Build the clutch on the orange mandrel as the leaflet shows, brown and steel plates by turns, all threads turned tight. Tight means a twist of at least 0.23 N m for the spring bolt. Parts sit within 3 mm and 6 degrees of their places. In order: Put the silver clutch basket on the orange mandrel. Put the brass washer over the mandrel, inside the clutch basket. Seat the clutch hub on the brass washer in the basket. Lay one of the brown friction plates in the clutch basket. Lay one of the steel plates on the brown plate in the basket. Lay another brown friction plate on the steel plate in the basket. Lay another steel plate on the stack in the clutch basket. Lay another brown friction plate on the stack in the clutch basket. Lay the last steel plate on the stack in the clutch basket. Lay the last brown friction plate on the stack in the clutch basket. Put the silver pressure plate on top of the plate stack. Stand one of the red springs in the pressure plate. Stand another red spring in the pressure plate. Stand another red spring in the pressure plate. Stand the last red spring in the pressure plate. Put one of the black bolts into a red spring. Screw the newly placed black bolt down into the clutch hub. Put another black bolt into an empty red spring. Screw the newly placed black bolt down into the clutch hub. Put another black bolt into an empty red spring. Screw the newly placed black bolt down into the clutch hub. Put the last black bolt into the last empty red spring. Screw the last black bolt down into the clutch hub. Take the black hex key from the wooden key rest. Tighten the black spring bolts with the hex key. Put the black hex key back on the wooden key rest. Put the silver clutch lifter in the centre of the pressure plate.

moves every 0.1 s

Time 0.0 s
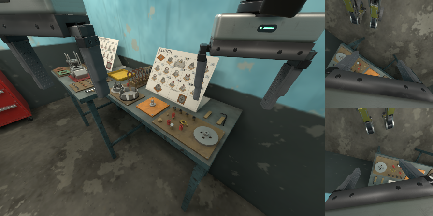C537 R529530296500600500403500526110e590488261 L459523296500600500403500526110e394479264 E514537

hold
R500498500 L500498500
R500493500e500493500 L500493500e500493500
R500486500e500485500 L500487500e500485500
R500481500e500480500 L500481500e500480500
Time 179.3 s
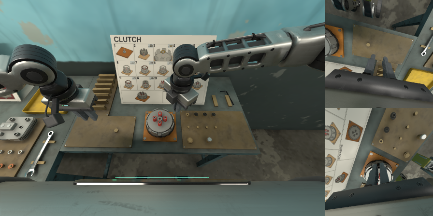C557 R510598313500600500570500428008e580527304 L434591300500600500400500502022e372536263 E500557

R479491493500445500500
R479492493500444500500
R478495493500444500500
R477497493500445501500e477497505
R477498492500445501500e478495505
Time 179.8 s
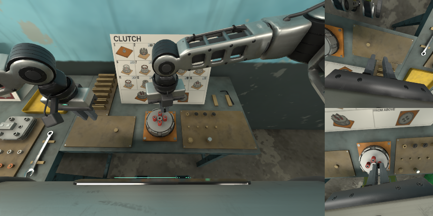C557 R498594309500600500597500526008e568525308 L434591300500600500400500502022e372536263 E500557

R479500493500445500500e479497504 L500500500
R482501494500445500500e481500503
R487502496500450500500e487500502
R493503497500459501500
R497505499500476501500
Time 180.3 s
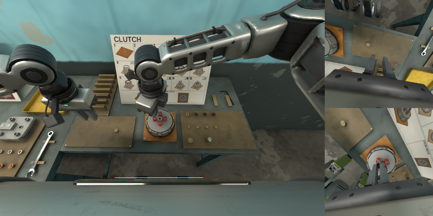C557 R489595306500600500535500594008e560525309 L434591300500600500400500502022e373536263 E500557

R500506500500491500500
R500504500
R500502500
R500501500
hold
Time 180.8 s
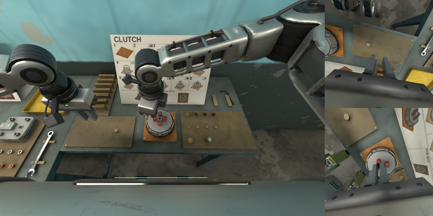C557 R489597306500600500527500596008e559526309 L434591300500600500400500502022e372536263 E500557

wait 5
R500500499
hold
hold
hold
R500500501
hold
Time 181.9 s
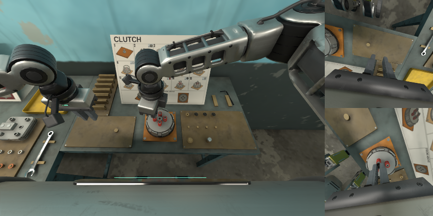C557 R489597306500600500527500596008e559526309 L434591300500600500400500502022e372536263 E500557

hold
hold
R500502500
R500503500
R500505500
R500506500
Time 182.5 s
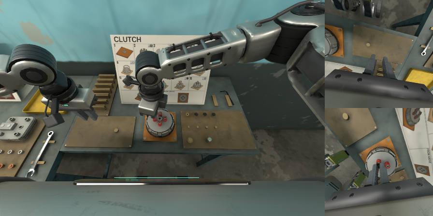C557 R489599306500600500527500596008e559527309 L434591300500600500400500502022e372536263 E500557

R500506500
R500504500
hold
hold
R500500500500517500500
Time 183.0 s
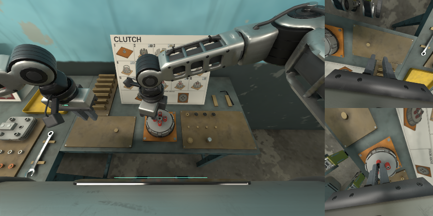C557 R489600306500600500531500595008e559528309 L434591300500600500400500502022e372536263 E500557

R500500500500536500500
R500500500500546500500
R500500500500551500500e500501500
R500500500500554500500
R500500500500555500500
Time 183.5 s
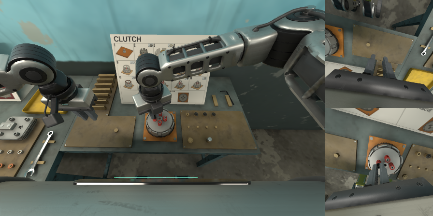C557 R489600306500600500595500532008e559529309 L434591300500600500400500502022e372536263 E500557

R500500500500554500500
R500500500500554500500
R500500500500555500500e501504499
R500500500500555500500
R500501500500554500500
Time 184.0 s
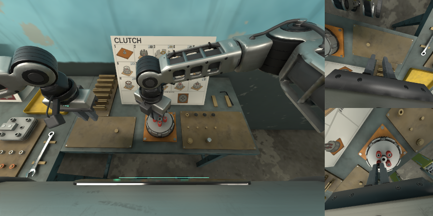C557 R489601306500600500576500435008e560533309 L434592300500600500400500502022e372536263 E500557

R500500500500554500500e501503500
R500500500500555500500
R500501500500555500500
R500501500500555500500
R500501500500554500500
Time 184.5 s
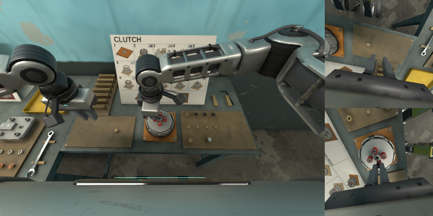C557 R489600306500600500482500402008e560536308 L434591300500600500400500502022e372536263 E500557

R500501500500554500500e501505499
R500501500500555500500
R500501500500555500500
R500501500500554500500
R500501500500554500500e501508498
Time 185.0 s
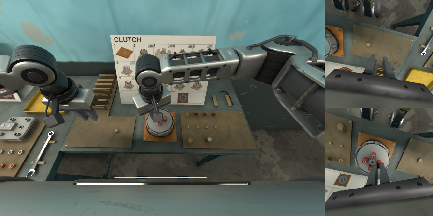C557 R489601306500600500406500465008e561540307 L434591300500600500400500502022e372536263 E500557

R500501500500555500500
R500501500500555500500
R500501500500555500500e501508498
R500501500500554500500
R500501500500553500500
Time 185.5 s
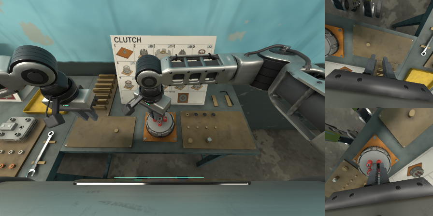C557 R489601306500600500422500563008e561545306 L434591300500600500400500502022e372536263 E500557

R500501500500549500500
R500501500500541500510e500507498
R500501500500524500507
R500501500500508500500
R500500500
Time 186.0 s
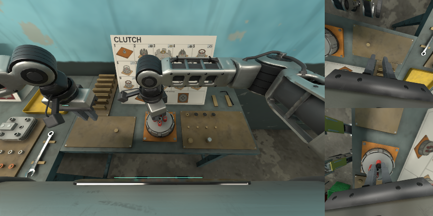C557 R489601306500600500461500592015e561548305 L434591300500600500400500502022e372536263 E500557

R500499499501497500500
R500499500500482500500
R500500500500464500500
R500500500500451500500e500490503
R500500500500445500500
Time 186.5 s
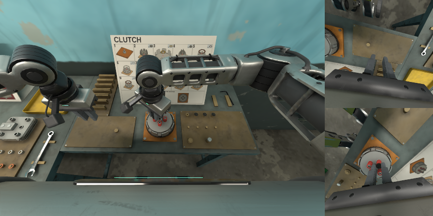C557 R489601306500600500417500555015e561545306 L434591300500600500400500502022e372536263 E500557

R500500500500442500500
R499500500500441500500e499489503
R500500500500442500500
R500500500499442500500
R500500500500442500500
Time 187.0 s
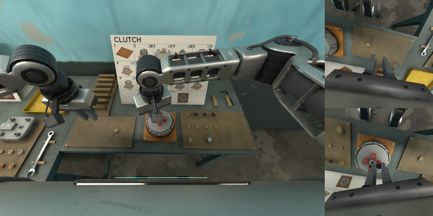C557 R489601306500600500413500450015e561540307 L434591300500600500400500502022e372536263 E500557

R500500500500442500500e499490502
R500500500500441500500
R500500500500441500500
R500500500500442500500
R500500500500442500500e498490502
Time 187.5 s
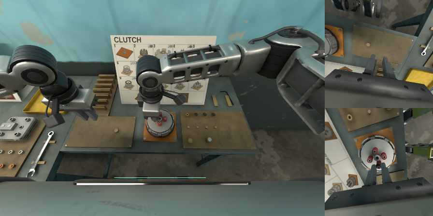C557 R489601306500600500506500400015e561536308 L434591300500600500400500502022e372536263 E500557

R500500500500442500500
R500499500500442500500
R500499500500441500500
R500500500500441500500
R500501500500442500500e498492501
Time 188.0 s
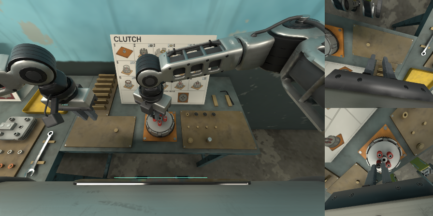C557 R489600306500600500592500461015e560532309 L434591300500600500400500502022e372536263 E500557

R500500500500442500500
R500499500500442500500
R500500500500443500500
R500501500500448500500
R500500500500456500500e499496500
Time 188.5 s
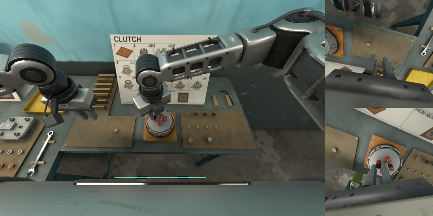C557 R489601306500600500580500560015e559530309 L434591300500600500400500502022e372536263 E500557

R500500500500474500500
hold
R500500500500499500500
hold
R500500500500500500485
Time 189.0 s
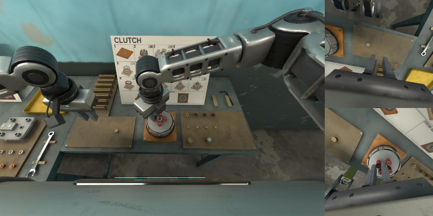C557 R489601306500600500570500571015e559530309 L434592300500600500400500502022e372536263 E500557

hold
hold
hold
R500500500500503500500
R500500500500519500500
R500500500500536500500
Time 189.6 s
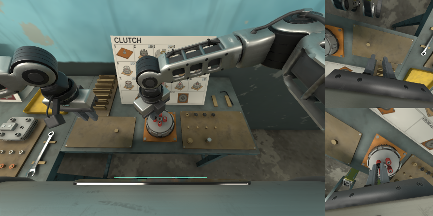C557 R489601306500600500578500562009e559530309 L434592300500600500400500502022e372536263 E500557

R500500500500548500500e501501500
R500500500500555500500
R500500500500558500500
R500500500500558500500
R500500500500558500500e500503500
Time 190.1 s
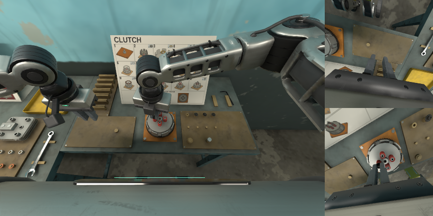C557 R489601306500600500594500466009e560532309 L434591300500600500400500502022e372536263 E500557

R500500500500559500500
R500500500500559499500
R500500500500558499500
R501500500500558500500
R501500500500559500500
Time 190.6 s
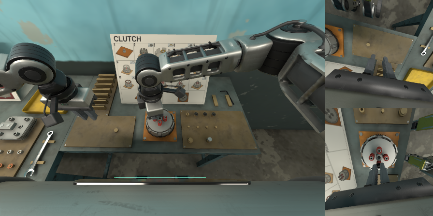C557 R489600306500600500511500401009e561534308 L434590300500600500400500502022e372536263 E500557

R500500500500559500500e500504499
R500500500500558499500
R500500500500558500500
R500500500500558500500
R500500500500558500500
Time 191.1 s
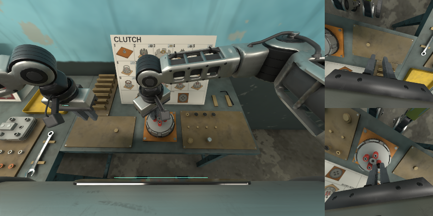C557 R489601306500600500416500446009e561539308 L434591300500600500400500502022e372536263 E500557

R500500499500558500500e501508498
R500500499500559500500
R500500499500559500500
R500500500500558500500e500507498
R500500500500557500500
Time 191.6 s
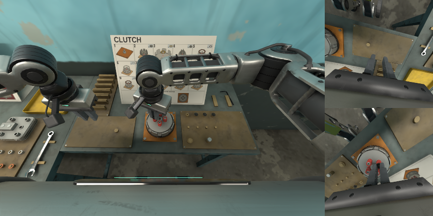C557 R489601306500600500414500551009e561544306 L434591300500600500400500502022e372536263 E500557

R500500500500552500500
R500500499500544500510
R500499499500526500506
hold
hold
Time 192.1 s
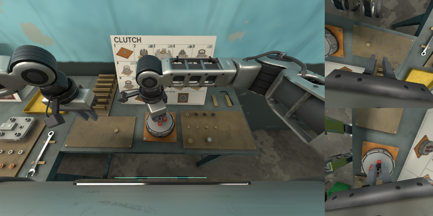C557 R489601306500600500462500592015e561548305 L434591300500600500400500502022e372536263 E500557

R500501500500497500500
R500501501500481500500
R500500501500464500500e500491503
R500499500500452500500
R500500500500445500500
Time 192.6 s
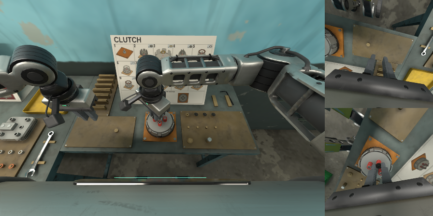C557 R489601306500600500423500564015e561545306 L434591300500600500400500502022e372536263 E500557

R500500499500442500500e499489503
R500500500500442500500
R500500500499441500500
R500500500500441500500
R500500500500442500500e498490502
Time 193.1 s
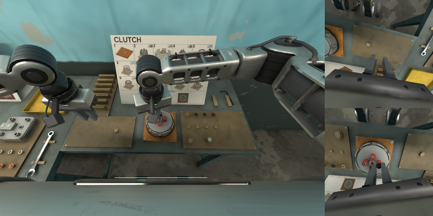C557 R489601306500600500408500460015e561540307 L434591300500600500400500502022e372536263 E500557

R500500500500442500500
R500500500500442500500
R500500500500442500500
R500499501500441500500e498490502
R500500500500441500500
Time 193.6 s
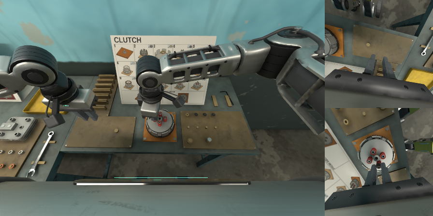C557 R489601306500600500495500400015e561535308 L434591300500600500400500502022e372536263 E500557

R500500500500442500500
R500500500500442500500
R500500500500442500500
R500500500500442500500e498492501
R500500500500442500500
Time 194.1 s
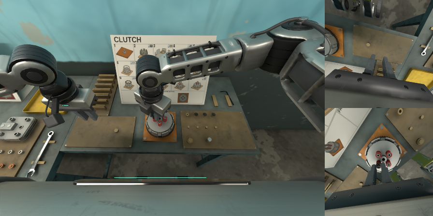C557 R489601306500600500587500451015e560532309 L434591300500600500400500502022e372536263 E500557

R500500500500442500500
R500500500500441500500
R500500500500442500500e498492501
R500500500500448500500
R500499500500457500500
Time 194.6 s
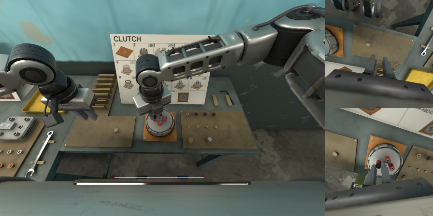C557 R489600306500600500585500553015e559528309 L434590300500600500400500502022e372536263 E500557

R500499500500474500500
hold
hold
hold
R500500500500500500485
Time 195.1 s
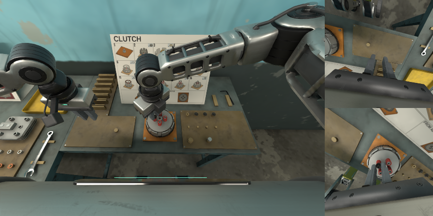C557 R489600306500600500570500571015e559528309 L434590300500600500400500502022e372536263 E500557

hold
hold
hold
R500500500500510500500
R500500500500528500500
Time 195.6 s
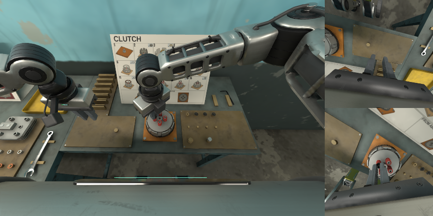C557 R489600306500600500578500562008e559528309 L434590300500600500400500502022e372536263 E500557

R500500500500543500500
R500501500500552500500
R500501500500557500500e501504499
R500501500500558500500
R500501500500558500500e501502500
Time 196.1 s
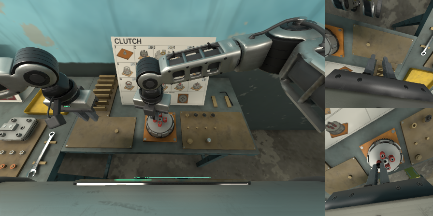C557 R489602306500600500594500466008e560532309 L434592300500600500400500502022e372536263 E500557

R500501500500559500500
R500501500500559500500
R500501500500558500500
R500501500500558500500
R500501500500558500500e501505499
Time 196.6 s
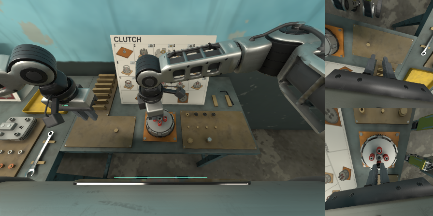C557 R489601306500600500511500401008e560535309 L434591300500600500400500502022e372536263 E500557

R500501500500559500500
R500501500500559500500
R500501500500558500500
R500501500500558500500e501506499
R500501500500558500500
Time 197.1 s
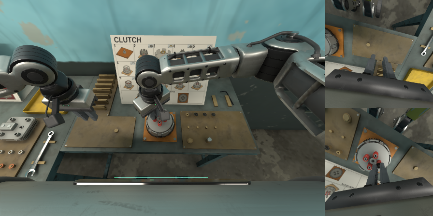C557 R489601306500600500416500446008e561538308 L434591300500600500400500502022e372536263 E500557

R500501500500559500500
R500501500500559500500
R500501500500558500500e502508498
R500501500500558500500
R500501499500558500500
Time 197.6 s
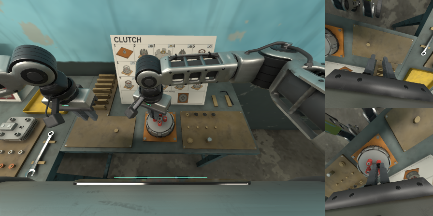C557 R489601306500600500414500551008e561543307 L434591300500600500400500502022e372536263 E500557

R500501499500555500500
R500501500500549500500e501507498
R500501500500535500510
R500501500500517500507
hold
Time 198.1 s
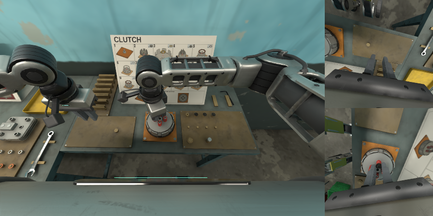C557 R489601306500600500462500592015e561547306 L434591300500600500400500502022e372536263 E500557

hold
R500499500500489500500
R500500500500472500500
R500500500500457500500
R500500500500447500500
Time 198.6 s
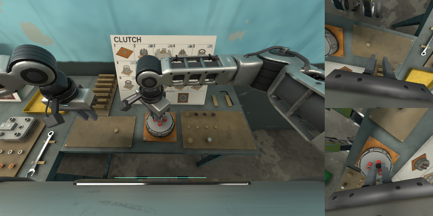C557 R489601306500600500423500564015e561545306 L434591300500600500400500502022e372536263 E500557

R500500499500443500500e500489503
R500500499500442500500
R500499500500442500500
R500500500499442500500e499488503
R500500500500441500500
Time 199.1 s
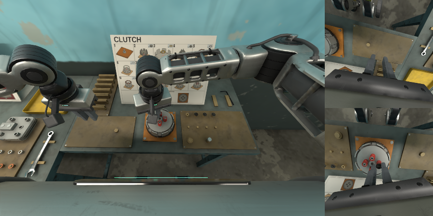C557 R489601306500600500408500460015e561539308 L434591300500600500400500502022e372536263 E500557

R500500501500441500500
R500500500500442500500
R500500500500442500500
R500500500500442500500
R500500500500442500500e498491501
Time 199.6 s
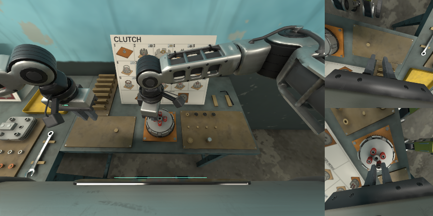C557 R489601306500600500495500400015e561536308 L434591300500600500400500502022e372536263 E500557

R500500500500442500500
R500500500500442500500
R500500500500441500500
R500499501500441500500
R500500500500442500500e498493501
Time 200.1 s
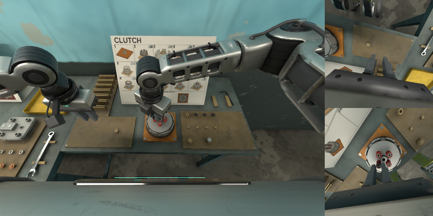C557 R489602306500600500587500451015e560533309 L434592300500600500400500502022e372536263 E500557

R500500500500442500500
R500500500500442500500
R500500500500442500500
R500500500500445500500e498492501
R500500500500451500500
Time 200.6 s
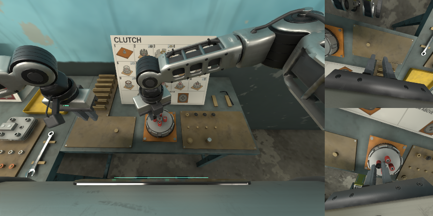C557 R489601306500600500585500553015e559529309 L434591300500600500400500502022e372536263 E500557

R500500500500464500500
R500500500500483500500
hold
hold
R500500500500501500485
